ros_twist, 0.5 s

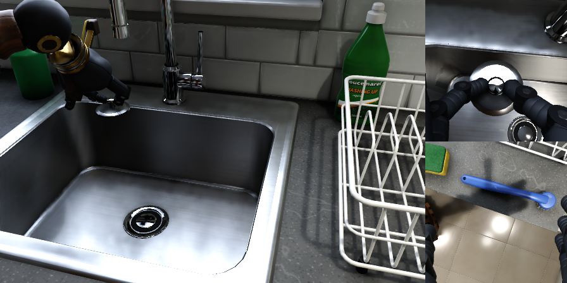R 692 -253 1115, 18 40 -90, 93 -37 2, 126, tips 0 -75 145, 23 74 147, 0 74 147, -23 74 147. L 531 559 957, 41 44 -80, 72 -69 -1, 15, tips 0 17 144, 23 -83 144, 0 -16 146, -23 -83 144. Camera 375 -125 1302, 41 72 -56, 86 -50 -2

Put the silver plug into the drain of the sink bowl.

right_twist: {linear: {x: 0.000, y: 0.000, z: 0.000}, angular: {x: 0.00, y: 0.00, z: 0.00}}
right_gripper: {position: 0.126}
right_thumb: {thumb_x: 0.000, thumb_y: 0.000, thumb_z: 0.000}
right_index: {index_x: 0.000, index_y: 0.000, index_z: 0.000}
right_middle: {middle_x: 0.000, middle_y: 0.000, middle_z: 0.000}
right_ring: {ring_x: 0.000, ring_y: 0.000, ring_z: 0.000}
left_twist: {linear: {x: -0.013, y: -0.105, z: -0.080}, angular: {x: -0.01, y: -0.01, z: -0.71}}
left_gripper: {position: 0.000}
left_thumb: {thumb_x: 0.000, thumb_y: 0.000, thumb_z: 0.000}
left_index: {index_x: 0.000, index_y: 0.000, index_z: 0.000}
left_middle: {middle_x: 0.000, middle_y: 0.000, middle_z: 0.000}
left_ring: {ring_x: 0.000, ring_y: 0.000, ring_z: 0.000}
